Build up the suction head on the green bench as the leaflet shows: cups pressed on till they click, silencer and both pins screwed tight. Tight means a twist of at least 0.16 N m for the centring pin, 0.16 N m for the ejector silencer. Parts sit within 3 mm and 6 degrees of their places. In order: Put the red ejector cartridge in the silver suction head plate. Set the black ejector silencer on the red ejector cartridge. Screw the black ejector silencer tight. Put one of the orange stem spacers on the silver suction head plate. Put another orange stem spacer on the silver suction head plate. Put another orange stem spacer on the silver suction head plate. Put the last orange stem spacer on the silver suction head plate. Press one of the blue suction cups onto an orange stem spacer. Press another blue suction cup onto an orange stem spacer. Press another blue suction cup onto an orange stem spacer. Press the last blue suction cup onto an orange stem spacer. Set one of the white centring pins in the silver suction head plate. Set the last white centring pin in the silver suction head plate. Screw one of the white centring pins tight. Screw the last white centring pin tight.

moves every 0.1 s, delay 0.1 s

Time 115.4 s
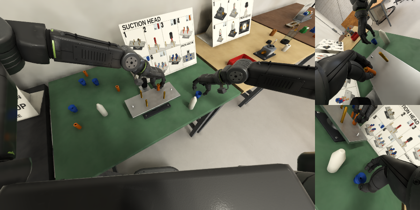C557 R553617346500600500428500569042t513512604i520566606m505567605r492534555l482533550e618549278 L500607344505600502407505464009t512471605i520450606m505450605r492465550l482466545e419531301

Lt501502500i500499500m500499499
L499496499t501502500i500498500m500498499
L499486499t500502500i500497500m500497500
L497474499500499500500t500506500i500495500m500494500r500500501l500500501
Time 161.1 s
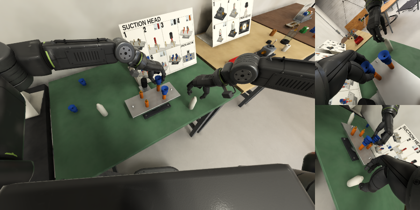C557 R542603329500600500416500554039t513514604i520565605m505565605r491534555l482533550e620546274 L500599345511599495408508462013t512473604i520446605m505450603r491464547l482465543e412543301

L499505498
L499506499
L499507499
L500508499
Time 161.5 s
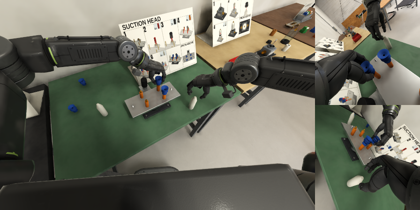C557 R542603329500600500415500553039t513514604i520565605m505565605r491534555l482533550e620546274 L500600345508599494408506462013t512473604i520446605m505450603r491464547l482465543e413542301

L500507499
L500505499
L499504499
hold
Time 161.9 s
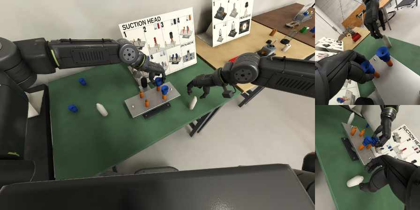C557 R542603329500600500416500553039t513514604i520565605m505565605r491534555l482533550e620546274 L500602345509599494408506462013t512474604i520447605m505450603r491464547l482465543e413543302

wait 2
L500500499
L500498499t502489496i499507498
L500497499t501496499i500503499m500501500
L500497499t500501500i500499500m500499500
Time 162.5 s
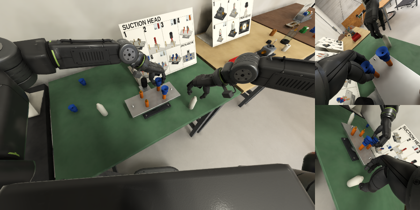C557 R542603329500600500416500553039t513514604i520565605m505565605r491534555l482533550e620546274 L500602345508599494408506462013t512474604i520447605m505450603r491464547l482465543e413543302

L500496498t500501500i500499500m500498500
L499495498t500501500i500498500m500497500
L499487498t500501500i500497500m500497500
L498477499t500506500i500494500m500494501r500501501l500500501
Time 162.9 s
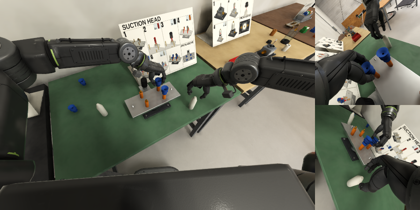C557 R542603329500600500416500553039t513514604i520565605m505565605r491534555l482533550e620546273 L500601345508599494408506462017t512476604i520445605m505448603r491464547l482465543e413543301

L490467501500497500500t500511500i500489500m500489501r500502503l500500502e493483494
L478463503500494501500t501504499i500496500m500496500r500501505l500501503e486480489
L461475507500491501500t501505500i500494501m500493501l501502504e477485484
L447489510500488501500t500503500i500498500r500500502l500501502
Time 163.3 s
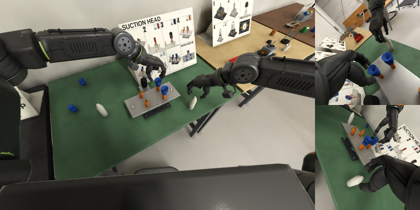C557 R542603329500600500415500553039t513514604i520565605m505565605r491534555l482533550e620546273 L497592346508599494409505459035t512485604i520435605m505439604r491466550l481465545e410538299

L439501512500486501500i500499500r500500502l500500501
L436506513500486502500m500498500l500500501
L436509513500485502500r500500502e471504477
L436511513500485503500l500500501e473505477
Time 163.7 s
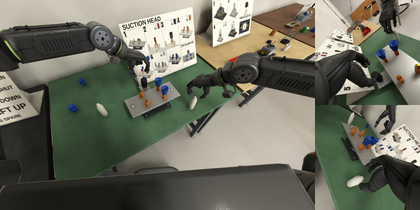C557 R542603329500600500416500553039t513514604i520565605m505565605r491534555l482533550e620546274 L479590350508600496416504446041t512487604i520434605m505435605r491466553l481466547e399537292

L437512513501485502500r500500502l500500501e476505478
L437514512500486502500
L437514513501486502500l501500501
L437515513500485503500r500500501
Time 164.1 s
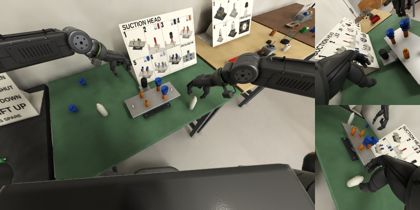C557 R542603329500600500416500553039t513514604i520565605m505565605r491534555l482533550e620546274 L454595355507600497428503431041t512488604i520434605m505434605r491466555l481466549e389540282

L437515513501485503500
L438515512500485502500e489507487
L438516512501485502500l500501501e491506489
L438516513501485502500
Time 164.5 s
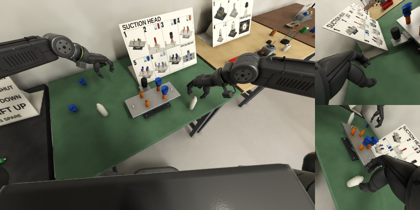C557 R542603329500600500416500553039t513514604i520565605m505565605r491534555l482533550e621546274 L435600360505600498439502421041t512488604i520434605m505434605r491466555l482466549e385543278

L438517513501486503500
L439518512500486503500
L441518512500486502500
L444518512501486502500
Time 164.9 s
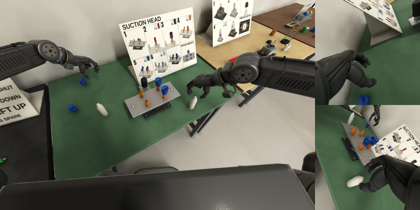C557 R542603329500600500416500553039t513514604i520565605m505565605r491534555l482533550e621546274 L412606365503600499455500410041t512488604i520434605m505434605r491466556l482467550e382547274

L451517510501487502500e503507506
L459516508501489502500e503507505
L473515505
L485515503500496501500
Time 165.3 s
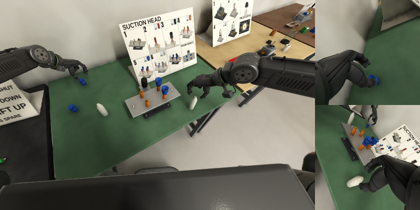C557 R542603329500600500416500553039t513514604i520565605m505565605r491534555l482533550e621546274 L396612368501600500468500405041t512488604i520434605m505434605r491466556l482467550e383549275

L494510501500498501500
hold
hold
hold
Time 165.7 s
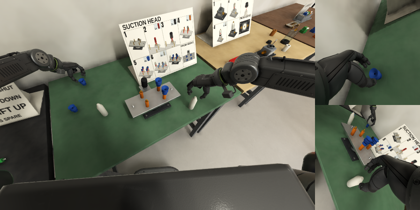C557 R542603329500600500416500553039t513514604i520565605m505565605r491534555l482533550e621546274 L392616369500600500471500404041t512488604i520434605m505434605r491466556l482467550e383551276

hold
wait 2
L502499500
hold
hold
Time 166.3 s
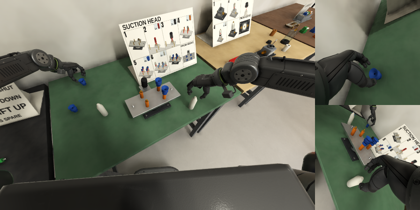C557 R542603329500600500416500553039t513514604i520565605m505565605r491534555l482533550e621546274 L393616369500600500471500404041t512488604i520434605m505434605r491466556l482467550e384551276

hold
hold
L500507499
L500514499t500497500i500503500m500503500
L500517498t500495500i500505500m500505500
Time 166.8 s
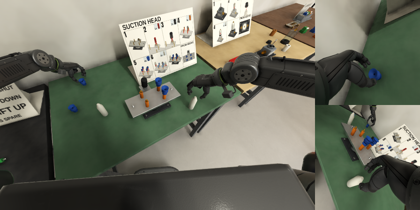C557 R542603329500600500416500553039t513514604i520565605m505565605r491534555l482533550e621546274 L393617370500600500471500404041t512488604i520434605m505434605r491466556l482467550e384551277

L501515499t500495500i500505500m500505500
L501511499t500495500i500505500m500505500
L501507499t500496500i500505500m500505500
Lt500496500i500505500m500505500
